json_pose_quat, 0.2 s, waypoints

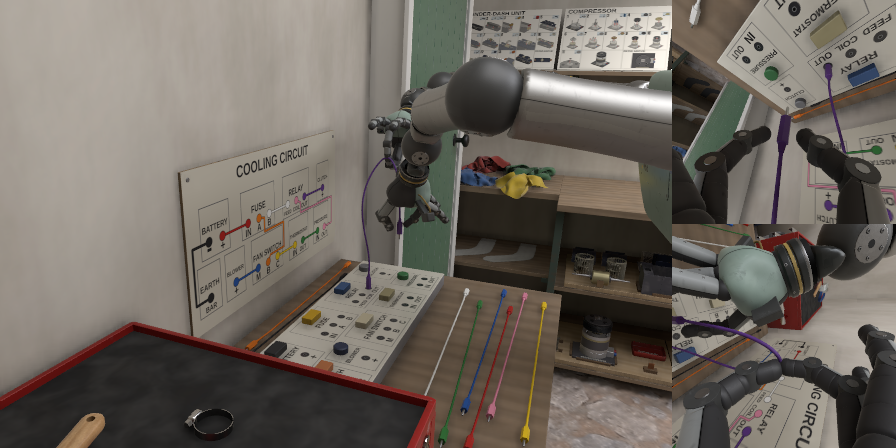R 627 -120 341, 10 90 -42, 5 41 91, 0, tips 0 -11 130, 23 78 145, 0 3 133, -23 78 145. L 594 -116 192, 25 -49 -83, 81 58 -10, 24, tips 0 21 144, 23 -102 129, 0 -21 146, -23 -102 129. Base. Camera 381 1023 544, 29 -91 -29, -95 -30 1
{"right": {"position": [0.627, -0.120, 0.341], "rotation": [0.028, 0.048, 0.840, 0.540], "gripper": 0.000, "thumb": [0.000, -0.011, 0.130], "index": [0.023, 0.078, 0.145], "middle": [0.000, 0.003, 0.133], "ring": [-0.023, 0.078, 0.145]}, "left": {"position": [0.594, -0.116, 0.192], "rotation": [0.232, 0.424, 0.858, -0.173], "gripper": 0.024, "thumb": [0.000, 0.021, 0.144], "index": [0.023, -0.102, 0.129], "middle": [0.000, -0.021, 0.146], "ring": [-0.023, -0.102, 0.129]}, "base": [0.000, 0.000, 0.000]}

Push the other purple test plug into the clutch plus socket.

{"right": {"thumb": [0.000, -0.002, 0.125], "middle": [0.000, -0.012, 0.122]}, "left": {"position": [0.591, -0.114, 0.192], "rotation": [0.236, 0.402, 0.869, -0.166], "gripper": 0.019, "thumb": [0.000, 0.018, 0.144], "index": [0.023, -0.102, 0.130], "middle": [0.000, -0.017, 0.146]}}
